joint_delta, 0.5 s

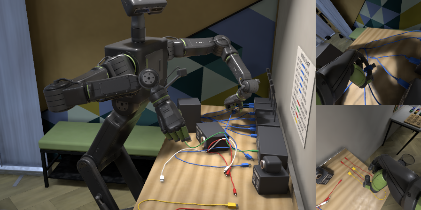R joints 120 95 -109 125 -109 73 -83, 424 -392 289, 28 47 -84, 60 -77 -22, 8, tips 18 31 106, 18 64 108, 6 44 74, -10 40 66, -21 39 60. L joints 92 52 -124 92 -84 97 27, 365 399 79, 4 22 -98, 96 -27 -2, 4, tips 19 -32 107, 18 -58 109, 6 -45 63, -10 -42 56, -22 -42 51. Torso joints 465. Base. Camera 823 -1386 794, -43 84 -35, 89 45 0

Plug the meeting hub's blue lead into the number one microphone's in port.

R499500499501498498501499t500500500i500500500m500500500r500500500l501500499 L500585476494433480413496t502477486i505521485m500501500r500500500l501501501 B500500500
